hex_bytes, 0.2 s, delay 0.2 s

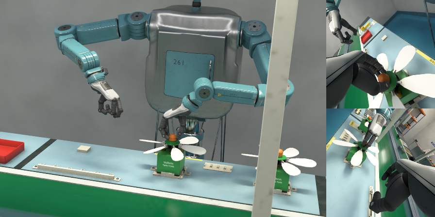R -171 608 1729, 0 100 -1, 75 0 -67, 22, tips 16 21 107, 17 73 107, 7 43 74. L 67 665 1707, 1 100 -1, 98 -1 -19, 19, tips 16 -30 124, 24 -64 124, 7 -65 125. Base. Camera 810, 1 31 95, 100 -5 0

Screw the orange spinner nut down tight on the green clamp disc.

800800800800800800C488008008008008008008008008007F77FC7FF8057F3D01F46800800800800800800800800800800800800
